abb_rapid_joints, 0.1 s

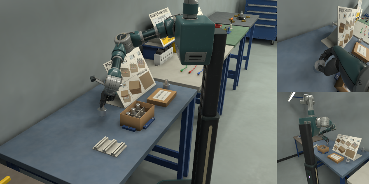R joints 74 1 -108 80 -121 107 8, 514 28 111, 36 -4 -93, -11 -99 0, 15, tips 14 32 124, 24 61 125, 6 63 125, -10 40 61, -21 40 56. Torso joints 887. Base. Camera 347 1479 878, -2 -90 -43, -100 2 0
MoveAbsJ [74.0,1.0,-108.5,79.6,-120.9,107.4,7.8], vmax, fine, tool0;
g_MoveTo 15.4;
Set_thumb [14.5,31.9,123.8];
Set_index [24.4,61.4,125.3];
Set_middle [5.6,63.2,124.9];
Set_ring [-9.7,39.9,61.5];
Set_little [-21.0,40.0,55.6];
Set_torso [887.2];
Set_base [0.0,0.0,0.0];

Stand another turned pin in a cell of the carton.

MoveAbsJ [80.2,-0.5,-111.8,90.9,-112.8,109.4,15.8], vmax, fine, tool0;
g_MoveTo 0.4;
Set_thumb [17.4,52.4,116.0];
Set_index [22.2,50.4,121.3];
Set_middle [5.6,54.0,120.8];
Set_ring [-9.7,39.9,58.5];
Set_little [-20.5,40.5,53.6];
Set_torso [888.4];
Set_base [-0.1,-0.2,0.0];
